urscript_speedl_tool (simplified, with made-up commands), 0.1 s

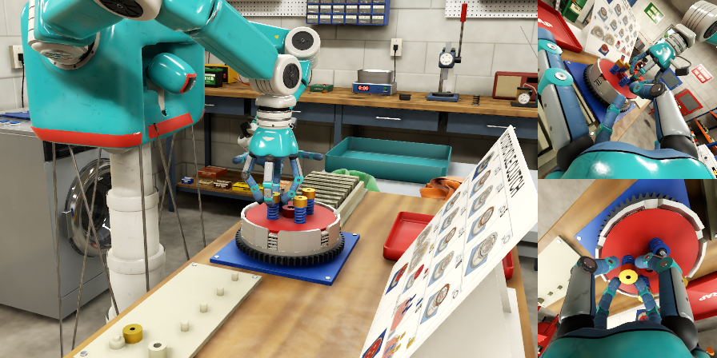R 11 282 870, 0 100 0, 98 0 -18, 31, tips 0 -23 123, 23 0 123, 0 21 122, -23 0 123. L 27 263 1064, 26 -1 -96, 1 -100 1, 12, tips 0 13 123, 96 0 109, 0 -13 123, -93 0 111. Base. Camera 1242, 0 28 96, 100 -2 0

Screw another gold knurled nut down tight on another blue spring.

right: speedl(in_tool([0.002, 0.001, -0.007, 0.00, 0.03, -1.41]), a=5)
right: rq_move(201)
right: set_thumb([0.000, 0.051, 0.000])
right: set_index([-0.038, 0.000, 0.002])
right: set_middle([0.000, -0.050, 0.005])
right: set_ring([0.040, 0.000, 0.000])
left: speedl(in_tool([0.000, 0.000, 0.000, 0.00, 0.00, 0.00]), a=5)
left: rq_move(230)
left: set_thumb([0.000, 0.000, 0.000])
left: set_index([0.000, 0.000, 0.000])
left: set_middle([0.000, 0.000, 0.000])
left: set_ring([0.000, 0.000, 0.000])
set_base([0.000, 0.000, 0.00])
